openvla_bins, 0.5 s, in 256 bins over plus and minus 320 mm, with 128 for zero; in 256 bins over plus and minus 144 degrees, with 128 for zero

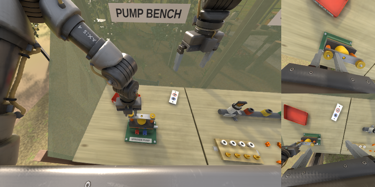R 200 -114 383, 0 64 76, 98 -17 14, 110. L -53 109 503, 0 64 77, 100 -3 2, 39. Base. Head 0 50. Camera 649, 0 -64 -77

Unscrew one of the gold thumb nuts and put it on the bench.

128 128 128 128 128 128 255 128 128 128 128 127 128 0 128 128 128 128 128
